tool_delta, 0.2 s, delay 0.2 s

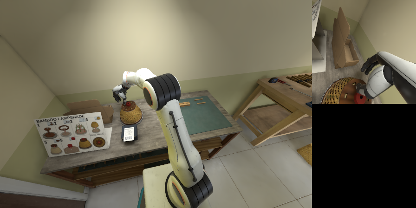R -292 621 651, 0 100 -1, -83 1 56, 48, tips 26 35 176, 33 104 178, 9 105 178, -14 57 94, -30 56 85. Base. Camera 822, 0 71 71, 100 0 0

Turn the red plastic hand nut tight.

R467493501499500499502t493497500i500500500r500500500l501499500 B500500500
